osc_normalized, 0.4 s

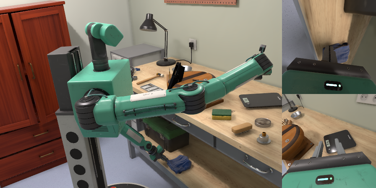R 762 207 1034, 4 86 -50, 100 -5 0, 40. L 228 540 277, 61 27 -74, 68 30 67, 3. Camera 521 -1220 1536, -22 90 -38, 98 19 -11

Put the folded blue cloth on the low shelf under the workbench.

[0.000, 0.000, 0.000, 0.000, 0.000, 0.000, 0.27, -0.040, -0.028, 0.020, -0.003, 0.003, 0.000, 0.64]
